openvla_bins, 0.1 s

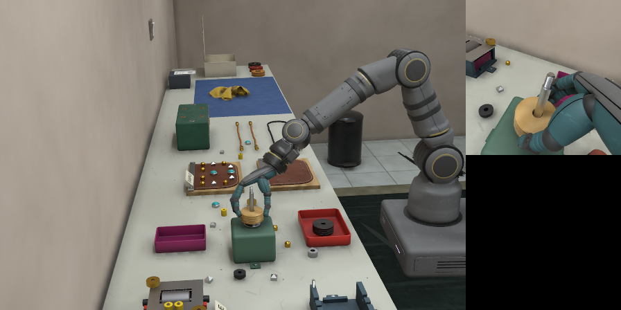R 45 134 1282, -1 99 -17, -100 1 9, 50, tips 12 8 105, 20 70 105, 5 70 105. Base. Camera 691, -4 -93 -35

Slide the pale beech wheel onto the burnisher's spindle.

128 123 126 128 128 128 166 128 126 128 128 130 128 128 130 128 128 128 128
